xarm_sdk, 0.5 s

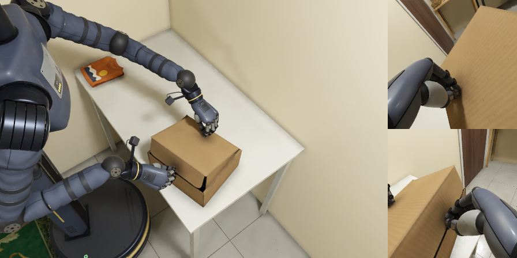R 410 -191 946, 53 45 -71, 65 -76 0, 0, tips 15 43 124, 21 53 126, 4 50 125, -13 51 122, -27 53 109. L 573 -72 945, -1 -17 -99, -51 85 -14, 0, tips 14 -45 123, 21 -54 126, 4 -50 125, -12 -51 121, -28 -53 110. Base. Camera 347 -730 1933, 16 56 -81, 96 -27 0
right.set_servo_cartesian([410.4, -190.9, 946.3, -179.9, -44.4, 40.1])
right.set_gripper_position(0)
right.move_thumb(14.7, 42.9, 124.3)
right.move_index(21.0, 52.9, 125.5)
right.move_middle(3.8, 50.0, 125.2)
right.move_ring(-12.6, 51.0, 121.8)
right.move_little(-27.5, 53.0, 109.2)
left.set_servo_cartesian([573.3, -71.5, 944.7, -171.7, -5.4, -149.8])
left.set_gripper_position(0)
left.move_thumb(14.1, -44.8, 122.8)
left.move_index(21.2, -54.0, 125.7)
left.move_middle(3.8, -50.5, 125.4)
left.move_ring(-12.1, -50.9, 121.4)
left.move_little(-27.6, -52.6, 109.6)
base.move(0.0, 0.0, 0.0)

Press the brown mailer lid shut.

right.set_servo_cartesian([419.7, -185.2, 943.7, -180.0, -45.1, 40.7])
right.move_thumb(15.8, 46.3, 123.5)
right.move_index(20.9, 50.2, 124.0)
right.move_middle(4.3, 48.8, 124.8)
right.move_ring(-12.6, 51.7, 121.8)
right.move_little(-27.6, 53.0, 109.2)
left.set_servo_cartesian([573.3, -71.8, 942.4, -171.9, -5.4, -149.8])
left.move_thumb(13.6, -46.0, 122.4)
left.move_index(20.8, -52.4, 124.6)
left.move_middle(3.6, -49.4, 124.7)
left.move_ring(-12.1, -50.7, 121.3)
left.move_little(-27.5, -52.2, 109.6)
